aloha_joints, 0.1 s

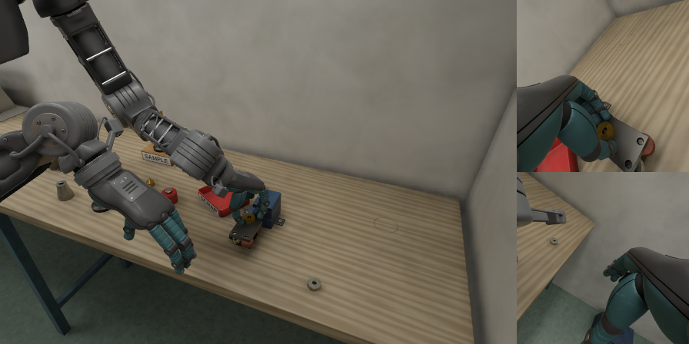R joints 9 5 -39 115 -13 -90 37, 458 -22 200, 0 0 -100, 100 0 0, 96, tips 15 -12 123, 21 106 124, 4 106 125, -13 107 122. L joints 11 13 -29 93 -21 -94 85, 505 220 79, 1 0 -100, -51 -86 0, 32, tips 15 -23 124, 24 -70 125, 7 -70 125, -10 -40 66. Torso joints 579. Base. Camera 763 -308 597, -34 76 -56, 92 40 -1
[0.191, 0.220, -0.513, 1.627, -0.365, -1.645, 1.490, 0.33, 0.015, -0.023, 0.124, 0.024, -0.070, 0.125, 0.007, -0.070, 0.125, -0.010, -0.040, 0.066, 0.162, 0.087, -0.683, 2.000, -0.235, -1.565, 0.652, 1.00, 0.015, -0.012, 0.123, 0.021, 0.106, 0.124, 0.004, 0.106, 0.125, -0.013, 0.107, 0.122, 0.579, 0.000, 0.000, 0.000]

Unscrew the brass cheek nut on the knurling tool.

[0.132, 0.450, -0.574, 1.777, -0.129, -1.330, 1.138, 0.33, 0.015, -0.023, 0.124, 0.024, -0.070, 0.125, 0.007, -0.071, 0.125, -0.010, -0.040, 0.066, 0.161, 0.087, -0.683, 1.999, -0.236, -1.563, 0.653, 1.00, 0.015, -0.012, 0.123, 0.021, 0.106, 0.124, 0.004, 0.106, 0.125, -0.013, 0.107, 0.122, 0.579, 0.000, 0.000, 0.000]
